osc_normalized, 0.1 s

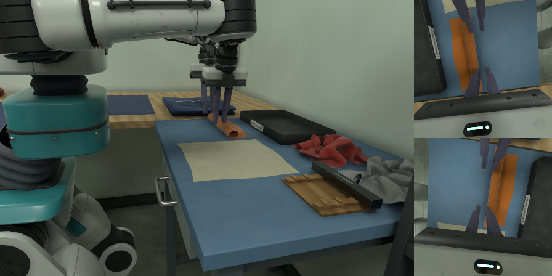R 475 93 872, 1 21 -98, 100 -6 0, 18. L 482 222 872, 0 -20 -98, -100 5 -1, 17. Base. Camera 163 -715 1087, 30 90 -31, 95 -31 3

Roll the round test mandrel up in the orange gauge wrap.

[-0.012, -0.002, -0.027, 0.000, 0.000, 0.000, 0.72, -0.007, 0.001, -0.027, 0.000, 0.000, 0.000, 0.73, 0.000, 0.000, 0.000]
